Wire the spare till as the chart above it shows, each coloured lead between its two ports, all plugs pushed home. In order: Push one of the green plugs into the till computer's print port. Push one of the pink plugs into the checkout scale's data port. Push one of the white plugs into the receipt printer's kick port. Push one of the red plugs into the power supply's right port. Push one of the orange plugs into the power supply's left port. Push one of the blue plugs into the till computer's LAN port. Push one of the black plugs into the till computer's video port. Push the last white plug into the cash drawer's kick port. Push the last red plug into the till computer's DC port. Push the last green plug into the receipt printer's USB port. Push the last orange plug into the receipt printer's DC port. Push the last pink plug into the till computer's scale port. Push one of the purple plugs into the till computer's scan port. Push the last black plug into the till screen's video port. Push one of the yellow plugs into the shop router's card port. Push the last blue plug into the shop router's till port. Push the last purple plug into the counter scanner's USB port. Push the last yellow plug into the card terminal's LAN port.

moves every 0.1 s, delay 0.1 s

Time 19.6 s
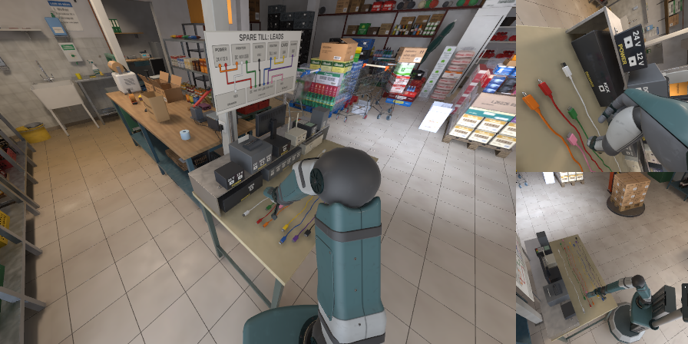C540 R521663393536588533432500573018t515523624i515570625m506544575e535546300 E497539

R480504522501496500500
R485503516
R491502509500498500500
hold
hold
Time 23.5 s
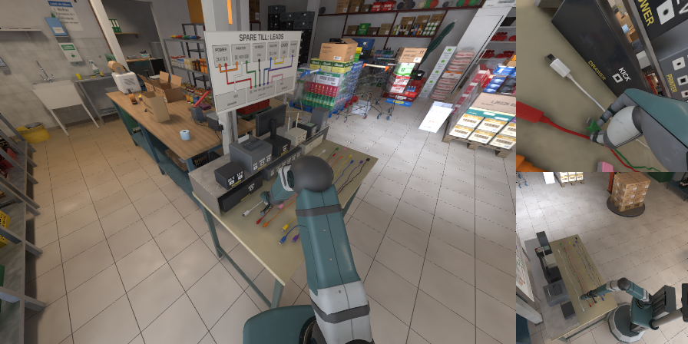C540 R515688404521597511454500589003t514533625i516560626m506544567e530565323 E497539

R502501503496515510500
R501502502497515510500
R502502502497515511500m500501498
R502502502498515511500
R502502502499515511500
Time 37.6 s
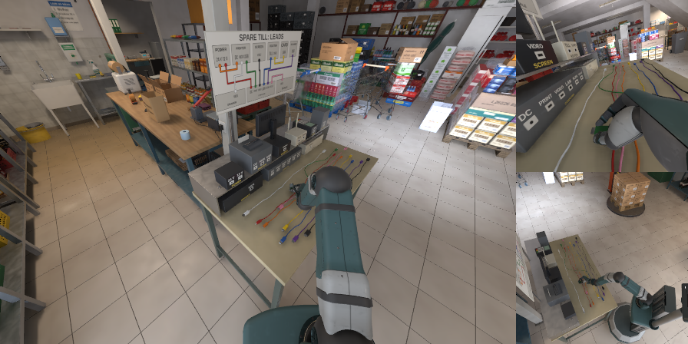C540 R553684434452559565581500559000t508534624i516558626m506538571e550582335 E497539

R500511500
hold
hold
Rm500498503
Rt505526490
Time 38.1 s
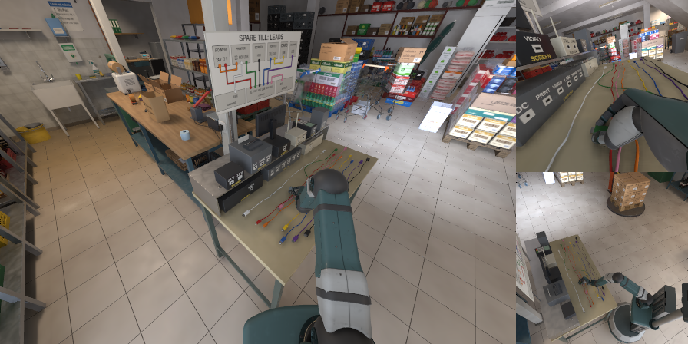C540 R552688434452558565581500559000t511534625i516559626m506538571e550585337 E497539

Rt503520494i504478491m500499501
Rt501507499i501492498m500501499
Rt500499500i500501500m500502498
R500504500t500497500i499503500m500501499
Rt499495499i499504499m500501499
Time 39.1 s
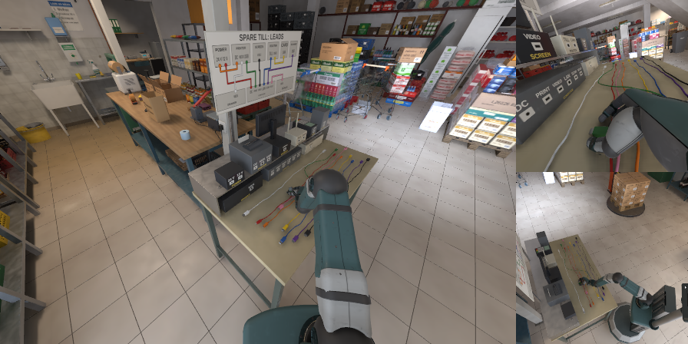C540 R552689434452558565581500559020t515521624i515572625m506540571e550585337 E497539

hold
Rt500500501
Rt500502501m500501500
Rt499503500m500501500
Rt499504500
hold
R501499501t499504500
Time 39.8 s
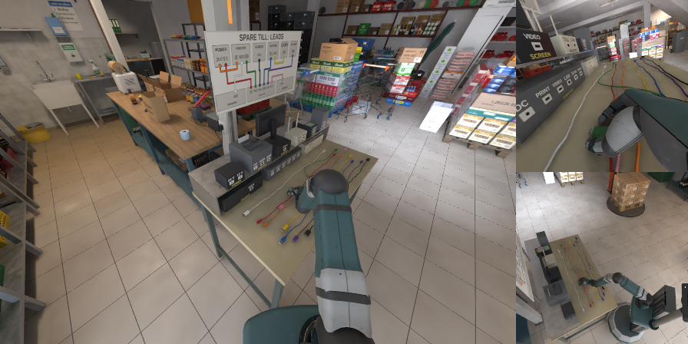C540 R552689434452559565581500559021t516521624i515570626m506543574e550585337 E497539

R501494501t498503500
R501488500
R501482501t500501500
R503478502t501500500
R507473506500501499500
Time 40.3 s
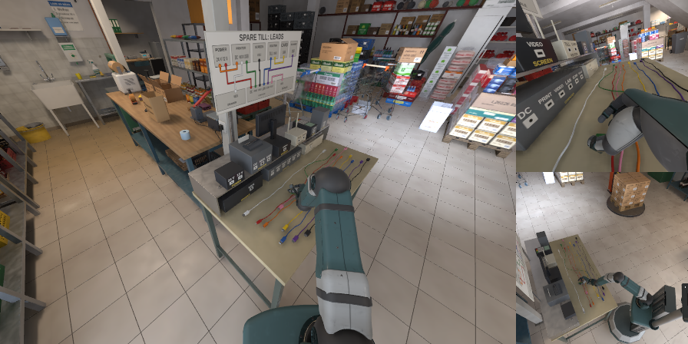C540 R553683435452559565581500559018t514524624i515570626m506543574e550582335 E497539

R511470508
R513470510500501498500
R513472510500501498500
R511477508
R509483505500501499500
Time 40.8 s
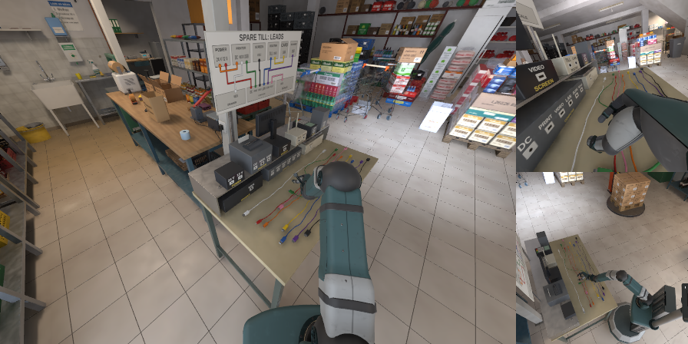C540 R559669439455560566582498558018t515524624i515570626m506543574e552574330 E497539

R505490503
hold
hold
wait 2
R497509494496498497500
R493519488492496494500
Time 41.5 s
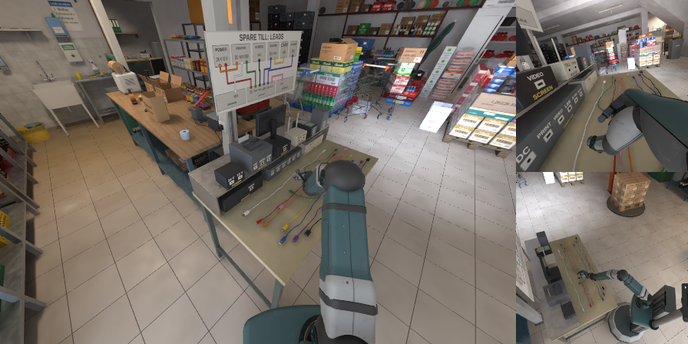C540 R560665440455560567582497557018t515524624i515570626m506543574e552572329 E497539

R490526483489494493500
R489530481489493492500
R490530485491493494500
R491528492493495496500
R493523498496497498500
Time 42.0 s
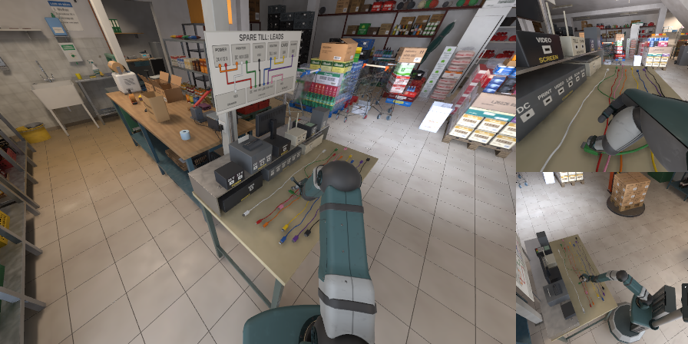C540 R556679432457575551575498566018t515524624i515570626m506543574e551573330 E497539

R496518501
R497513503
R497510502
hold
R500501500
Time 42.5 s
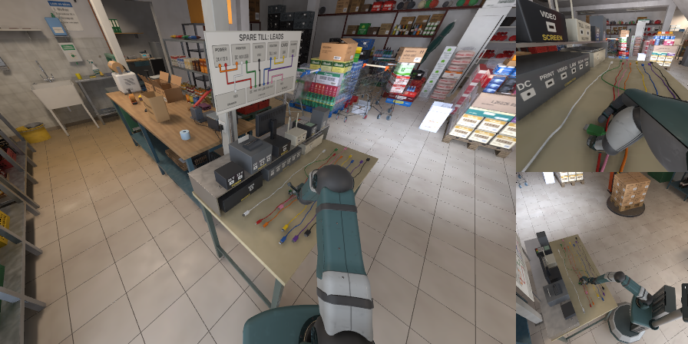C540 R553688432457577547573499568018t515524624i515570626m506543574e551579334 E497539

hold
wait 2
Rt500505500i500494500
hold
Ri500494500
Rt499505500i500494500
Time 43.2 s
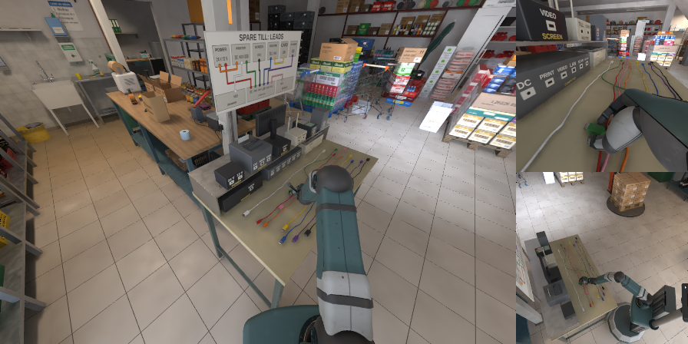C540 R553689432457577547573499568013t516527625i515566626m506543574e551579334 E497539

Ri500494500
Rt499504500i500494500
Rt500505500i501493500
Rt500504499i501495499
R500501500499500500500t500508498i501492497m500500498
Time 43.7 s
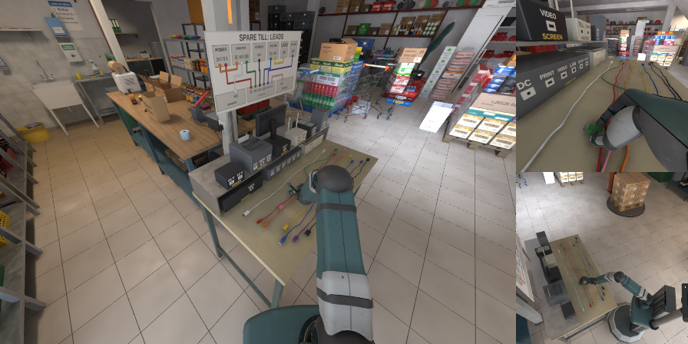C540 R553689432457577547573499568006t515531625i515560626m506544574e551579334 E497539

Rt501511496i502489495m500500497
R500501500502502502500t500507497i501494497m500500497
R500502499506504505500t500506498i501495498m500500497
R500501499507505506500t500505499m500500497
R500498500507504506500t500506498i501494498m500500497
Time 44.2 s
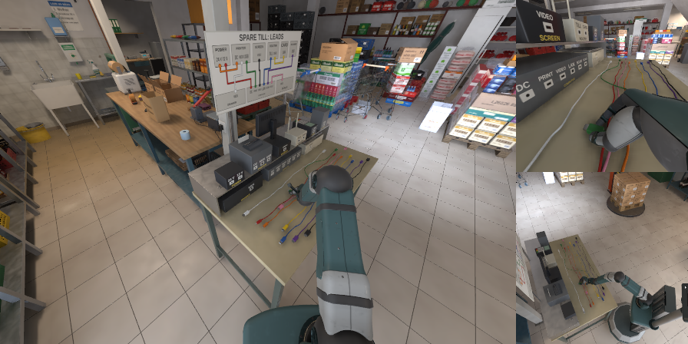C540 R553689432456574550575500566005t516532624i516559625m506544571e551580334 E497539

R497496502507504506500t500505499i500495499m500500497
R494496505509504507500m500500497
R491498508510503508500
R489502510510503508500
R489504509510502507500
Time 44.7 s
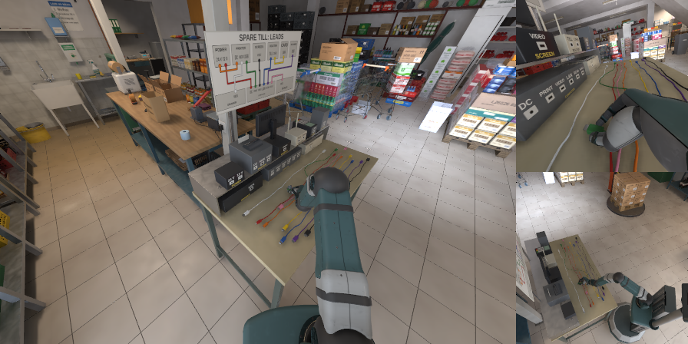C540 R551687434452560564580500560005t515531624i516559626m506544567e550583336 E497539

R492507506509502506500
R495507504508502506500
R498506502508502505500
R499505500506501504500
hold
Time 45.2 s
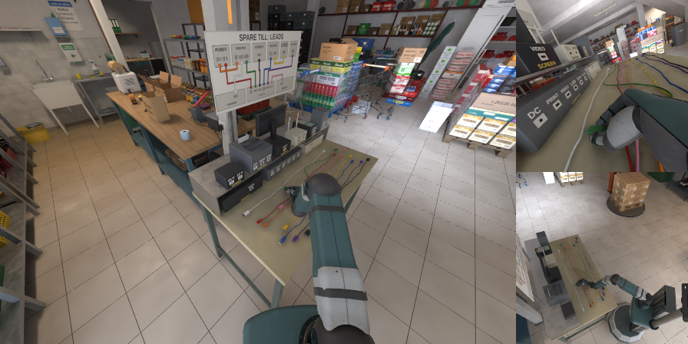C540 R547689438448543574582500558005t515531624i516559626m506544566e548592340 E497539

R500501500t500506498i501494498
R501501500500500500500t500508498i501492497m500500499
Rt500506499i501493498
hold
R500500500t500510497i502490497
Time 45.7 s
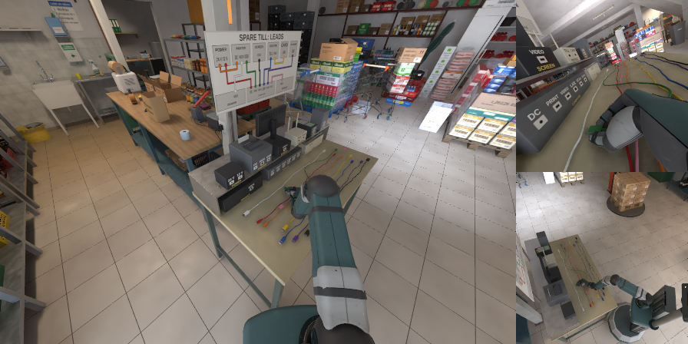C540 R547690438448540575582500557005t516531624i516559625m506544566e548593340 E497539

Rt501516495i503484494
Rm500501499
Rt500513496i502487495m500501498
hold
Rm500500498
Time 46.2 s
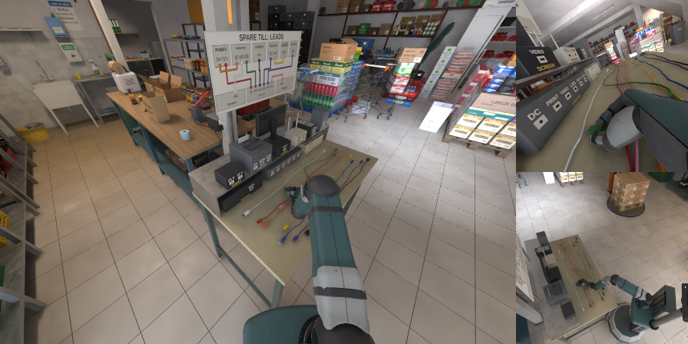C540 R547690437448541575582500557005t516532624i516559625m506545564e548593340 E497539

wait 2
Rm499497503
hold
Rm499498503
Rm500498503
Rm500498503
Rm500497503
hold
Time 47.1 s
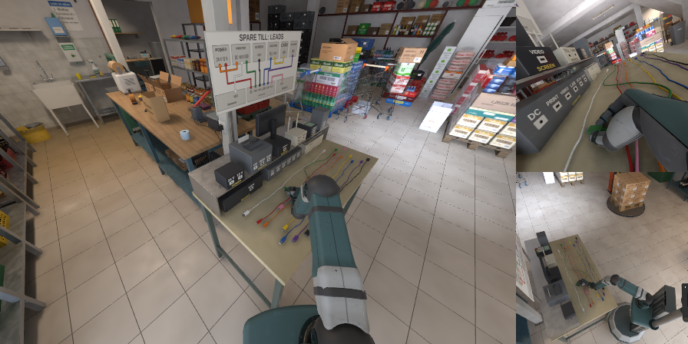C540 R547690438448541575582500557002t516532624i516559625m506540568e548593340 E497539

hold
hold
R500494500
R500486500
R500477500
R501472501
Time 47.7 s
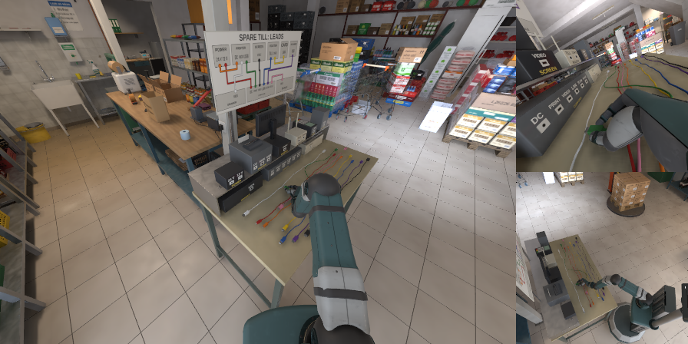C540 R547686437448540575582500557001t515532624i516559625m506539569e548591339 E497539

R508468509497500497500
R515470519494500494500
R519485531491499492500
R518502539490498491500
R505510538493497493500
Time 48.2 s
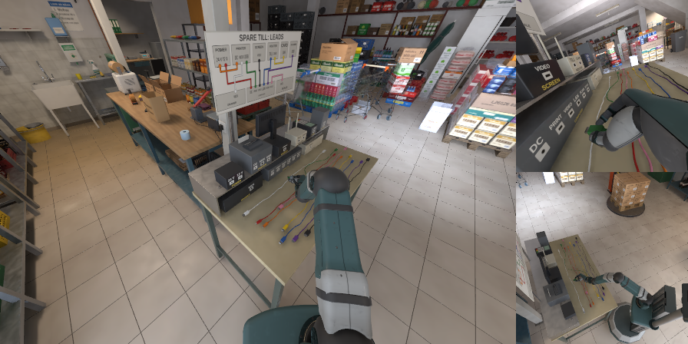C540 R553675447451552570581498558001t515532624i516559625m506539569e550582336 E497539

R492508531497497497500
R486506522499497500500
R487505516
R490504512
R492502508500499500500
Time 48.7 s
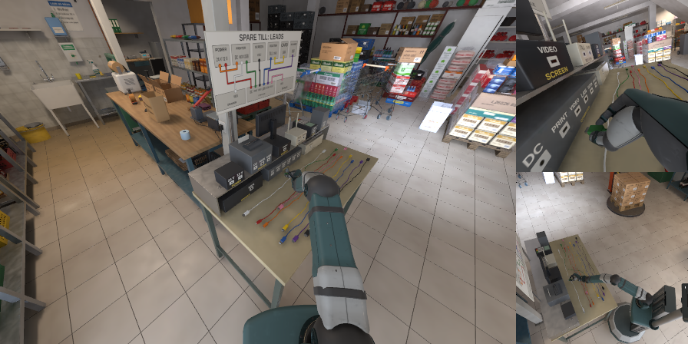C540 R549678461450557565579498562001t515532624i516559625m506539569e548594340 E497539

R495501504
hold
hold
hold
hold
R494500506503501504500
